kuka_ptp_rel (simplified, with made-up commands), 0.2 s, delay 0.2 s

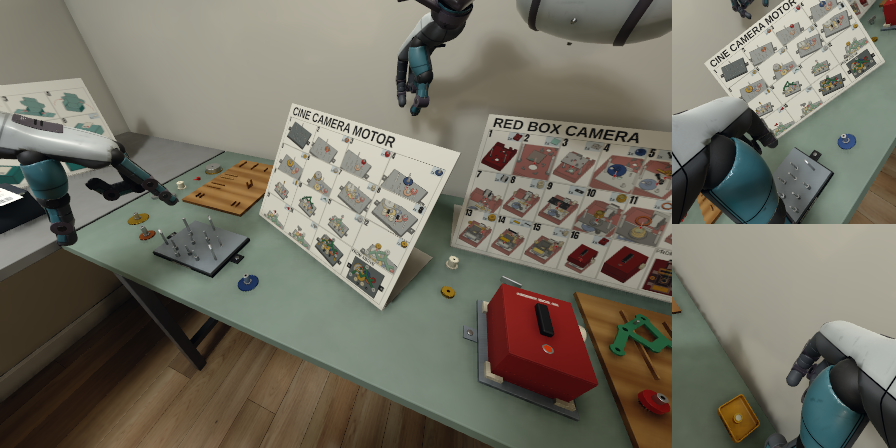R joints 148 31 -95 82 86 -71 39, 895 -59 271, -3 -2 -100, 97 25 -4, 40, tips 21 17 145, 22 100 147, 9 54 93. L joints 111 99 -58 128 109 -63 -11, 530 401 180, 4 -3 -100, -76 65 -4, 85, tips 21 14 152, 21 -130 153, 8 -54 93. Torso joints 282. Base. Head 9 39. Camera 262 13 422, 77 12 -63, 15 -99 0

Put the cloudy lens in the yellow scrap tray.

R: PTP_REL {A1 2.70, A2 3.40, A3 0.08, A4 5.71, A5 1.40, A6 -1.73, A7 2.21}
R: GRIP(46.4)
R: SET_thumb({thumb_x -0.1, thumb_y -1.7, thumb_z 2.2})
R: SET_index({index_x 0.0, index_y 4.1, index_z 2.8})
L: PTP_REL {A1 0.05, A2 0.08, A3 0.04, A4 0.07, A5 0.05, A6 -0.01, A7 0.00}
L: GRIP(85.7)
